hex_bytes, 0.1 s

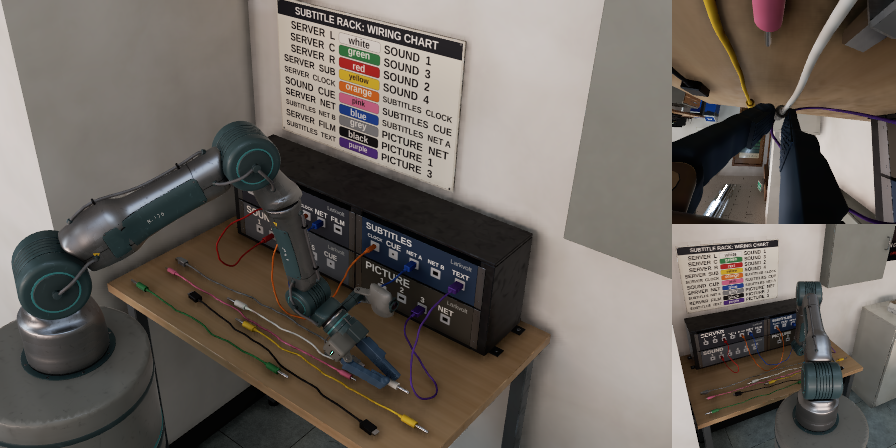R 111 1128 1231, 71 53 -46, 62 -17 77, 13. Base. Camera 1170, 0 52 85, 100 1 0

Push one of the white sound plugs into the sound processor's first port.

7DC83A6EA79A7A87D1F69800800800
